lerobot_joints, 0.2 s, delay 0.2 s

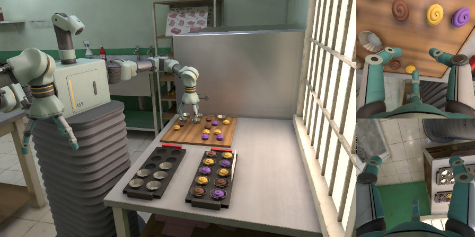R joints 114 69 -87 129 -114 131 127, 331 -320 279, 0 0 -100, 37 93 0, 142, tips 0 -82 147, 71 41 147, -71 41 147. L joints 75 86 -84 115 -125 100 -35, 353 469 88, 0 -1 -100, 83 -55 0, 65, tips 0 41 147, 35 -20 147, -35 -20 147. Torso joints 339. Base. Camera 1075 -744 623, -52 78 -35, 84 54 -5
{"right_j1.pos": 113.7, "right_j2.pos": 69.1, "right_j3.pos": -86.6, "right_j4.pos": 129.4, "right_j5.pos": -114.3, "right_j6.pos": 130.9, "right_j7.pos": 127.3, "right_grip.pos": 100, "right_thumb_x.pos": 0.0, "right_thumb_y.pos": -81.8, "right_thumb_z.pos": 146.7, "right_index_x.pos": 70.7, "right_index_y.pos": 40.8, "right_index_z.pos": 146.7, "right_middle_x.pos": -70.7, "right_middle_y.pos": 40.8, "right_middle_z.pos": 146.7, "left_j1.pos": 75.4, "left_j2.pos": 85.9, "left_j3.pos": -83.6, "left_j4.pos": 114.9, "left_j5.pos": -124.7, "left_j6.pos": 99.6, "left_j7.pos": -35.2, "left_grip.pos": 46, "left_thumb_x.pos": 0.0, "left_thumb_y.pos": 40.5, "left_thumb_z.pos": 146.8, "left_index_x.pos": 35.1, "left_index_y.pos": -20.2, "left_index_z.pos": 146.8, "left_middle_x.pos": -35.2, "left_middle_y.pos": -20.5, "left_middle_z.pos": 146.6, "t1.pos": 338.6, "forward.pos": 0.0, "left.pos": 0.0, "turn_left.pos": 0.0}

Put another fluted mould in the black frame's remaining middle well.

{"right_j1.pos": 113.7, "right_j2.pos": 69.1, "right_j3.pos": -86.6, "right_j4.pos": 129.4, "right_j5.pos": -114.3, "right_j6.pos": 130.9, "right_j7.pos": 127.3, "right_grip.pos": 100, "right_thumb_x.pos": 0.0, "right_thumb_y.pos": -81.8, "right_thumb_z.pos": 146.7, "right_index_x.pos": 70.7, "right_index_y.pos": 40.8, "right_index_z.pos": 146.8, "right_middle_x.pos": -70.7, "right_middle_y.pos": 40.8, "right_middle_z.pos": 146.8, "left_j1.pos": 72.7, "left_j2.pos": 93.1, "left_j3.pos": -83.3, "left_j4.pos": 102.8, "left_j5.pos": -120.4, "left_j6.pos": 95.2, "left_j7.pos": -51.5, "left_grip.pos": 46, "left_thumb_x.pos": 0.0, "left_thumb_y.pos": 40.7, "left_thumb_z.pos": 146.8, "left_index_x.pos": 35.4, "left_index_y.pos": -20.2, "left_index_z.pos": 146.9, "left_middle_x.pos": -36.0, "left_middle_y.pos": -20.5, "left_middle_z.pos": 146.7, "t1.pos": 338.6, "forward.pos": 0.1, "left.pos": 0.0, "turn_left.pos": 0.0}
